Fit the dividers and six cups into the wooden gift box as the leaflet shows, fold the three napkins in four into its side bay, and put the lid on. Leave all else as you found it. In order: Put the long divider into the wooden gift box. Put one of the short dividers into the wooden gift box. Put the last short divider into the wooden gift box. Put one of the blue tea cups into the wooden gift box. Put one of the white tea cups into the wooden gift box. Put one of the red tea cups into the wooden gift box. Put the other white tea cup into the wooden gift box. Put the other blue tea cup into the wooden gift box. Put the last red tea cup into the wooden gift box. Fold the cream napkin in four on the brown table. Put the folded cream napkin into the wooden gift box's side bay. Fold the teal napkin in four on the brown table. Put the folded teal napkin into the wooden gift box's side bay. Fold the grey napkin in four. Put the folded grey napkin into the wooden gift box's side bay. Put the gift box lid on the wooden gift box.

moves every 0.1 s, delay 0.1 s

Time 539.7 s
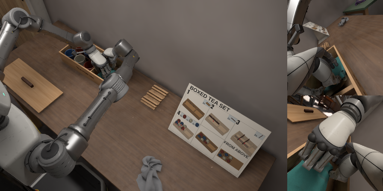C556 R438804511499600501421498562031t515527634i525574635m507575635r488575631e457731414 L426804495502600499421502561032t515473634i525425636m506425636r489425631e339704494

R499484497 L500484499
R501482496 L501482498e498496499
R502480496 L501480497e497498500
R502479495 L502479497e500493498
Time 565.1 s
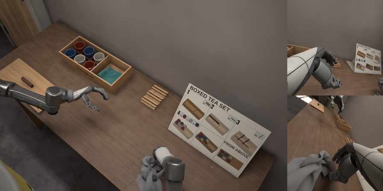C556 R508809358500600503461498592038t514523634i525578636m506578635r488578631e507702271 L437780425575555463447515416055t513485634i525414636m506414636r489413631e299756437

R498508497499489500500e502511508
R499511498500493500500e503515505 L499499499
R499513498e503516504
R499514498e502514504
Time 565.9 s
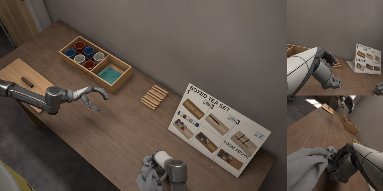C556 R507819357499600502451498587039t514523634i525578636m506579635r488578631e508712273 L437780425575555463447515416055t513485634i525414636m506414636r489413631e299756437

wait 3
Rt500501500i500498500m500499500r500499500
R499499501t501504500i500496500m500496500r500496500
R498499501m500496500
R498499501m501500500r500495500
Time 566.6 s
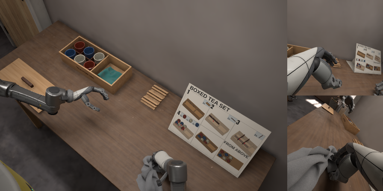C556 R507820357499600502451498587033t515526634i525575636m506575635r488575631e508712273 L437780425575555463447515416055t513485634i525414636m506414636r489413631e299756437

R498499501t500507499i500495499m500499500r500495500
R498499502t501513497i500493498m500497499
R498499502t501513497i500493498m500496499r500497500
R498499501t500509498i499494499m500496499r500498500
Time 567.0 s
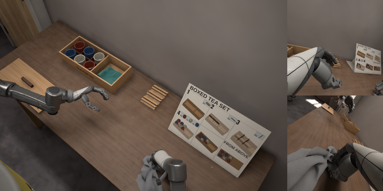C556 R506820358499600502451498587017t517538632i525568634m507573634r488570631e508712274 L437780425575555463447515416055t513485634i525414636m506414636r489413631e299756437

R498499501t499505499m500497500r500497500
R498499501t499503500i500497500m500497500
R498499501t499503499i500497499m500497500r500497500
R498499502t499503500i500497500m500497500r500497500
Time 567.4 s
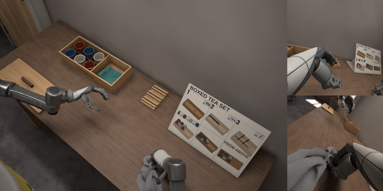C556 R506820359499600502451498587008t517542631i524564633m507569634r488567631e508712274 L437780425575555463447515416055t513485634i525414636m506414636r489413631e299756437

R498499502t499503499i500497500m500497500r500497500
R498499501t499503500i500497500
R498499501t499503499i500497499m500497499r500498500
R498499501t499503500m500498500r500498500
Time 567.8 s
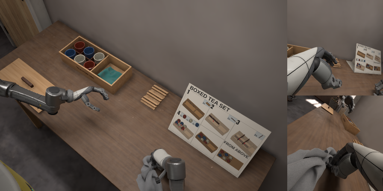C556 R506820360499600502451498587003t518545631i524561633m507566634r488564631e508712275 L437780425575555463447515416055t513485634i525414636m506414636r489413631e299756437

Rt499503499i500497499m500498500r500498500
R499499500t499503499r500498500
Rt499503499m500498500r500498500
R499499500t499503499
Rt499504499i499496499
Rt499504499r500499500
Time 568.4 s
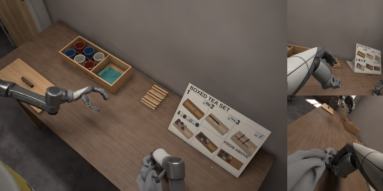C556 R505820360499600502451498587000t518546632i525560634m506562634r489560631e508712275 L437780425575555463447515416055t513485634i525414636m506414636r489413631e299756437

Rt499504499m500499500
Rt499504499i500495499r500499500
Rt499505499
Rt500505499m500499500r500499500
Rt500506498i499494499m500498500r500498500
Rt500506498
Rt500507498r500498500
Rt500507497i499493497m500498499
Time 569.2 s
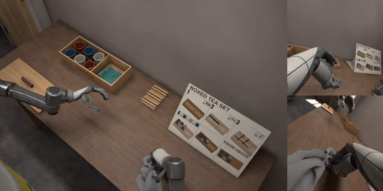C556 R505820360499600502451498587000t518546632i525560635m507560634r489557631e508712275 L437780425575555463447515416055t513485634i525414636m506414636r489413631e299756437

Rt500508497r500499500
R499496499500501500500t500508497r500499500
R499492499t500508498i498493498m500498500
R499489500501501500500t500508498
R499486500501502501500t500508498
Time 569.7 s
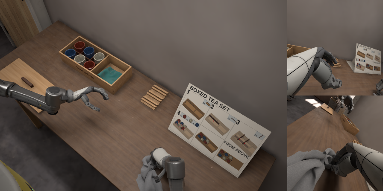C556 R505817360499600503452497588000t518546633i525560635m507559634r489556631e508710274 L437780425575555463447515416055t513485634i525414636m506414636r489413631e299756437

R499484499501502501500t500509497i499491497m500498499r500499500
R499484499501502500500t500509497
R499484499501504500500t500509496m500497499r500498500
R498483499501505501500t500509496
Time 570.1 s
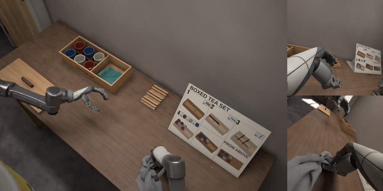C556 R505811360498600504456496590000t518546633i526560635m507559634r489555631e507706271 L437780425575555463447515416055t513485634i525414636m506414636r489413631e299756437

R498483499501505501500t500509496
R497483499501505501500t500509496
R497483500501505500500t500510496
R497484500500505500500t500510497
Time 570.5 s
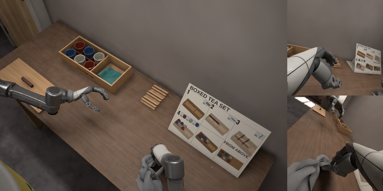C556 R504803360498600506464494593000t518546633i525559635m507558634r489554631e506701268 L437780425575555463447515416055t513485634i525414636m506414636r489413631e299756437

R497485499500505501500t500510497
R498486499501504500500t500510496
R498489499501503500500t500510496i498491497
R498493499500502500500t500510496
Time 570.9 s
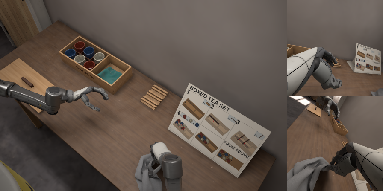C556 R504798360498600507469493595000t518546633i526559635m507558634r489554631e505697265 L437780425575555463447515416055t513485634i525414636m506414636r489413631e299756437

R499496500500501500500t501510496
Rt501510497
Rt501510497
Rt501510496
Rt501510496m499497499r500499500
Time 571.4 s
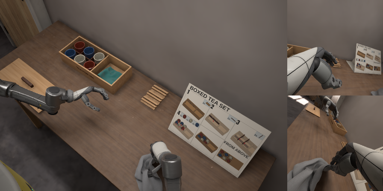C556 R504797360498600507470493595000t518546633i526559636m506558634r489554631e505697265 L437780425575555463447515416055t513485634i525414636m506414636r489413631e299756437

Rt501510496
R499497499500501500500t501510496
R498494499501502500500t501510496
R497490500501504500500t501511496
R497486500501505500500t501511496
R497483501501506500500t501511496
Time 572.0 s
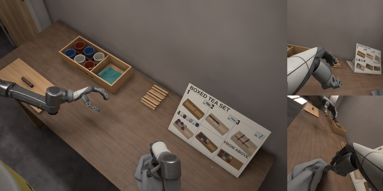C556 R503794361498600508474492596000t518546633i526559636m506557634r489553631e504694263 L437780425575555463447515416055t513485634i525414636m506414636r489413631e299756437

R496482501501507500500t501511496
R496482500502507500500t501510496
R496482500502506500500t501510496
R496481501501506500500t501510496
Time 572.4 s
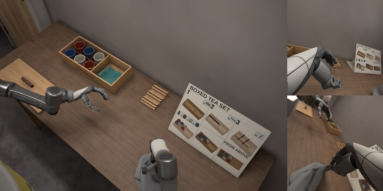C556 R502787361499599510484490598000t518546633i526559636m506557634r489553631e502690260 L437780425575555463447515416055t513485634i525414636m506414636r489413631e299756437

R496481501501507501500t501511496
R495482501502507501500t501511496
R495482502502507500500t501511496
R496483502501507500500t501510496
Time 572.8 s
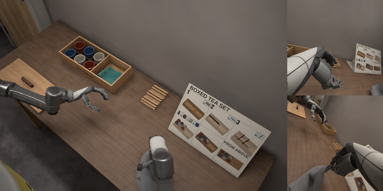C556 R500779362499599513494487599000t518546633i526559636m506557634r489553631e500684257 L437780425575555463447515416055t513485634i525414636m506414636r489413631e299756437

R495483503501506500500t501510496
R495483504502506499500t501510496
R494483505502507499500t501510496
R494483505502507500500t501510496
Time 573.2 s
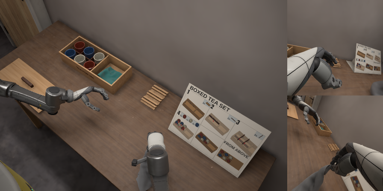C556 R498771364501599516505484599000t518546633i526559636m506557634r489553631e497679257 L437780425575555463447515416055t513485634i525414636m506414636r489413631e299756437

R494483506502507499500t501510496
R494484507502507499500t501510496
R494484508502507499500t501510496
R494484508502507500500t501510496e499497503
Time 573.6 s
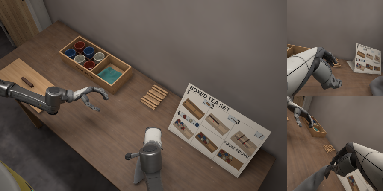C556 R497765367503598518514482597000t518546633i526559636m506557634r489553631e495675258 L437780425575555463447515416055t513485634i525414636m506414636r489413631e299756437

R494484507502506499500t501510496e500500501
R494485506502506499500t501510496e500500502
R494484507502507499500t501510496e501501502
R494484508502507499500t501510497e501501505
